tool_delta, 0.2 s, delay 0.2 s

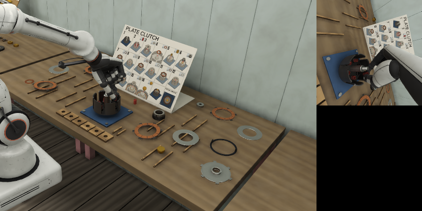R -130 705 1252, 42 90 -14, 16 8 98, 0, tips 22 51 176, 23 81 178, 10 64 89, -14 60 80, -31 60 73. Base. Camera 802, 4 51 86, 100 -7 0

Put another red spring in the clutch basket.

R502501503500500500500t501508498i501492498m500499500r500500500l501500501
